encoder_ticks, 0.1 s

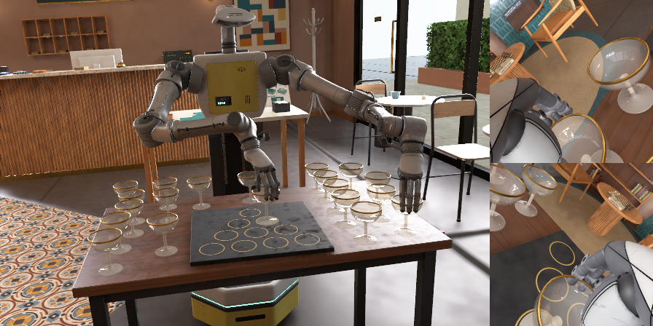R joints 60 28 -58 92 -143 73 -129, 626 44 118, 0 0 -100, 94 34 0, 80, tips 11 4 134, 25 100 136, 6 101 135, -11 97 131. L joints 49 49 -38 59 75 -54 -19, 795 448 105, 0 0 -100, -90 43 0, 104, tips 9 10 133, 25 -112 135, 7 -113 135, -11 -113 131. Torso joints 703. Base. Camera 1973 -175 609, -96 11 -27, 13 99 -6
2731,2363,1387,3094,425,2877,576,80,11,4,134,25,100,136,6,101,135,-11,97,131,2609,2605,1619,2714,2906,1437,1832,104,9,10,133,25,-112,135,7,-113,135,-11,-113,131,703,0,0,2048

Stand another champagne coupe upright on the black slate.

2731,2363,1387,3094,424,2877,577,65,10,29,133,23,87,137,6,92,135,-10,94,131,2607,2608,1620,2722,2904,1436,1837,104,9,10,133,25,-112,135,7,-113,135,-11,-113,131,703,0,0,2048
